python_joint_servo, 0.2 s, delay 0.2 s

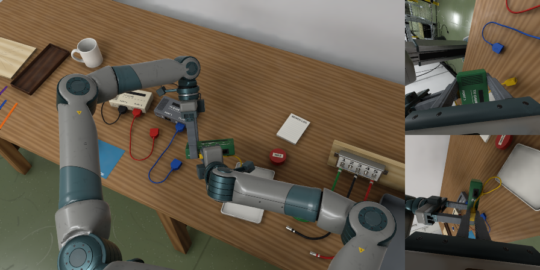R joints 84 -3 -93 109 -140 64 -14, 511 304 975, 41 63 -66, -51 -44 -74, 14. L joints 101 54 -121 81 138 -91 148, 522 360 934, -51 -44 -74, 56 48 -67, 77. Torso joints 687. Camera 68 -187 2090, 37 41 -84, 62 -78 -10
right.servo_j([1.461, -0.050, -1.621, 1.895, -2.446, 1.118, -0.240])
right.gripper.move(0.014)
left.servo_j([1.763, 0.937, -2.104, 1.411, 2.402, -1.588, 2.580])
left.gripper.move(0.077)
torso.move(0.687)

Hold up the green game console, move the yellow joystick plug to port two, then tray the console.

right.servo_j([1.471, -0.043, -1.610, 1.926, -2.436, 1.133, -0.232])
right.gripper.move(0.000)
left.servo_j([1.767, 0.940, -2.110, 1.410, 2.389, -1.575, 2.599])
left.gripper.move(0.067)
